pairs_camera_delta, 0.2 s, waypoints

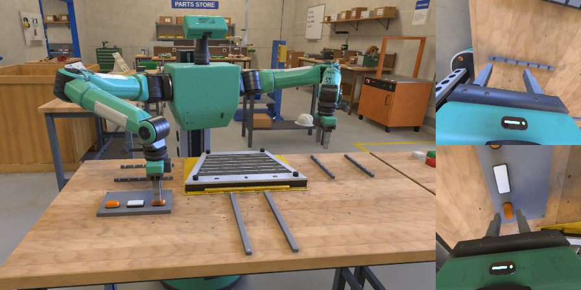R -186 152 933, -1 94 34, -11 -34 94, 35. L 439 -10 1273, -1 94 34, 10 34 -94, 70. Base. Camera 509, 1 -94 -34

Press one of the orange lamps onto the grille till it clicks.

R: position x=+0 y=+13 z=+5 rotation rx=+0.1 ry=-0.3 rz=-0.1 | L: position x=+0 y=+0 z=+0 rotation rx=+0.0 ry=+0.0 rz=+0.1 | base forward=+0 left=+0 turn_left=+0.0
